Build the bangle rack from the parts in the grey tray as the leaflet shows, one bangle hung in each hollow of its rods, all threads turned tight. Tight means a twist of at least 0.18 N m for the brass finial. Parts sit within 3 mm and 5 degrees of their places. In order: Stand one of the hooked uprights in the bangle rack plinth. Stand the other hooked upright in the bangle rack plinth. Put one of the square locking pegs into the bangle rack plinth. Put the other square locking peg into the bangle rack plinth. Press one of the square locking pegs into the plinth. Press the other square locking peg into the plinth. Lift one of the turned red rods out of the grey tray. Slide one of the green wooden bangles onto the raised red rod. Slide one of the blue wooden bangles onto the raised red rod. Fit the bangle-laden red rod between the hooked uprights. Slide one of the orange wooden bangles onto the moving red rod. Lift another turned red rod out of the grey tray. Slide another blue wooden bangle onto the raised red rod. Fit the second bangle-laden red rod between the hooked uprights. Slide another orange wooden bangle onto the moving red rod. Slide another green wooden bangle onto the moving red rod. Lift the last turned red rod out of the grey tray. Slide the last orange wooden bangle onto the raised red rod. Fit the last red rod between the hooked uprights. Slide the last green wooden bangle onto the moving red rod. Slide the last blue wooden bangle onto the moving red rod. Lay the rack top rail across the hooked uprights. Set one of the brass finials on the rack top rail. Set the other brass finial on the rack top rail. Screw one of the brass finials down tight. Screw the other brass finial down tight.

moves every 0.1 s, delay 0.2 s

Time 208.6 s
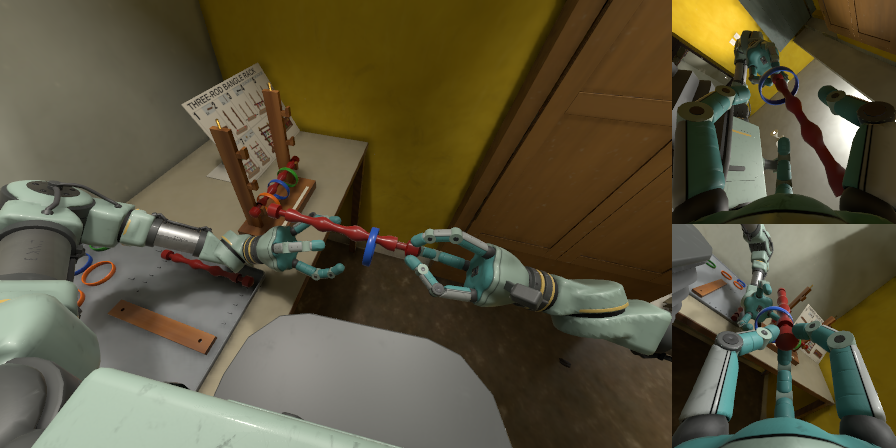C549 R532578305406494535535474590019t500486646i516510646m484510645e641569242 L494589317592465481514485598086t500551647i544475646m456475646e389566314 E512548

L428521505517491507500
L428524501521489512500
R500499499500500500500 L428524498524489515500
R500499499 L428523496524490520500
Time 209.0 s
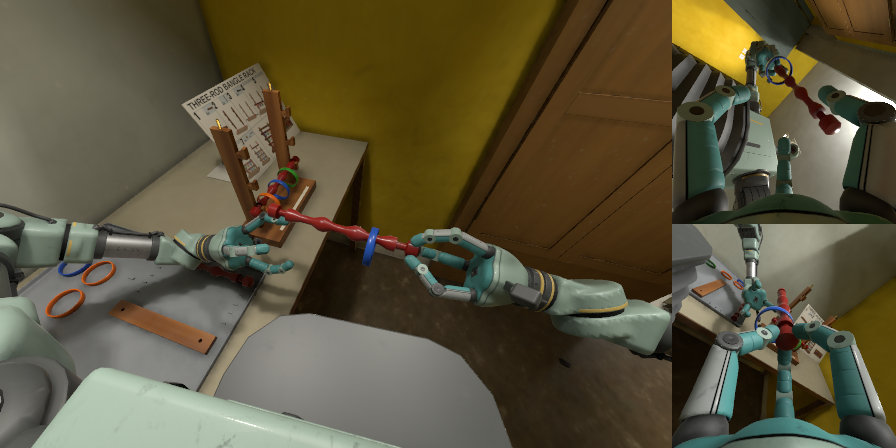C549 R532578305406494535535474590019t500486646i516510646m484510645e642569242 L468596321595473484508471595086t500551647i544475646m456475646e374564299 E512548

L428520496523491523500
L427516497522494527500
L426510498521497530500
L426504499519500533500
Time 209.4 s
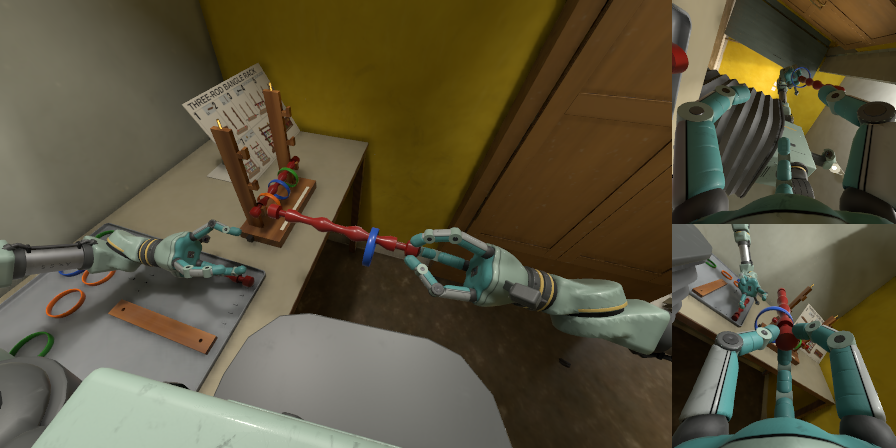C549 R532578305406495535535474590019t500486646i516510646m484510645e642569242 L443605321600501493507446584086t500551647i544475646m456475646e363559279 E512548

L426498501518502536500
L428491505517506538500e496494469
L431483510516509540500e497496483
L436475517515513541500
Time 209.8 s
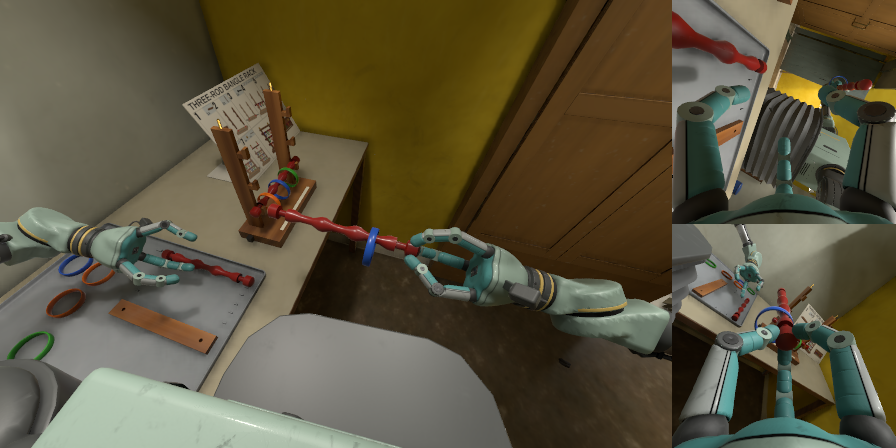C549 R532578305406495535535474590019t500486646i516510646m484510645e642569243 L416608321591542498532435569086t500551647i544475646m456475646e358554260 E512548

L441467524514517543500
L453462534513521543500
L466458543512524542500
L481458550510527540500
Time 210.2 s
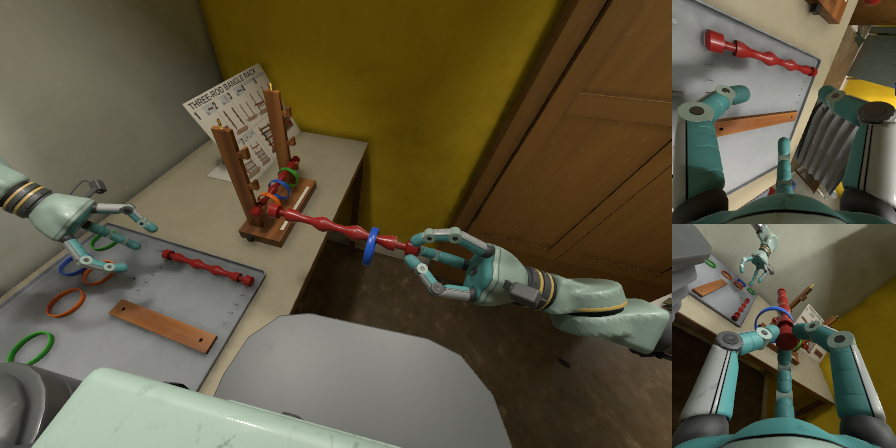C549 R532578305406495535535474590019t500486646i516510646m484510645e642569243 L391600328558581498571450549086t500551647i544475646m456475646e357552257 E512548

L492459552509527537500
Ri467485475 L500466544507523529500e522489555
L503474531505517521500
L502484516502510512500
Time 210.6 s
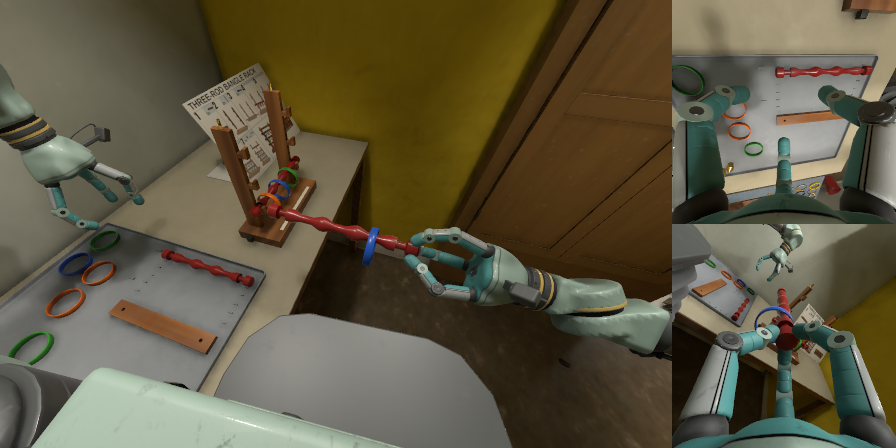C549 R532578305406495535535474590019t500486646i516510646m484510645e642569242 L382587345514599498597487519086t500551647i544475646m456475646e362550276 E512548

hold
L501498501
hold
hold
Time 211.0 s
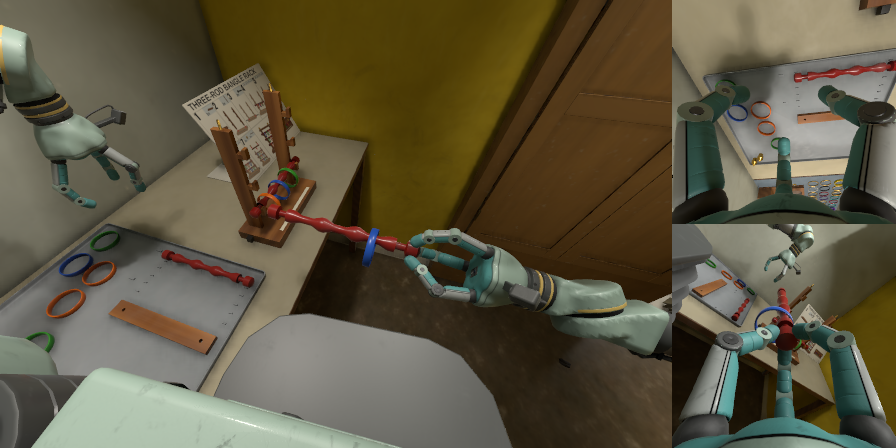C549 R532579305406495535535474590019t500486646i516510646m484510645e642569242 L382582351500600500600500507086t500551647i544475646m456475646e366547286 E512548

hold
hold
L502497499
hold
hold
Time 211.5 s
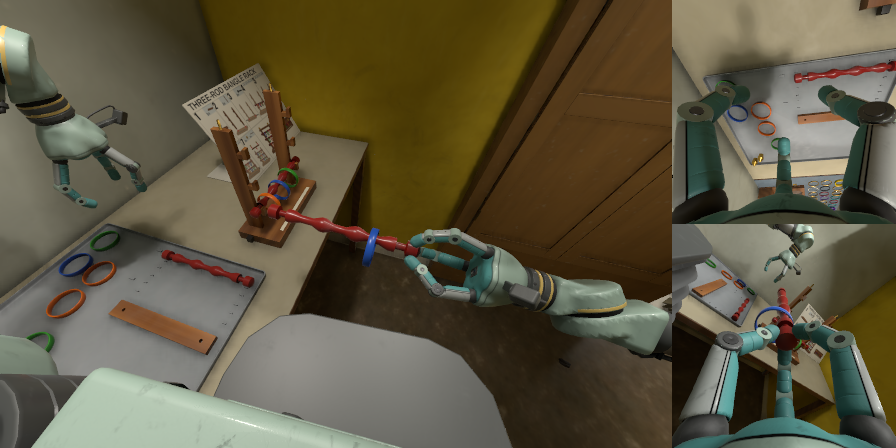C549 R532579305406495535535474590019t500486646i516510646m484510645e642569242 L382583351500600500600500507086t500551647i544475646m456475646e366547286 E512548

hold
B500499501
B501494511
B504485528
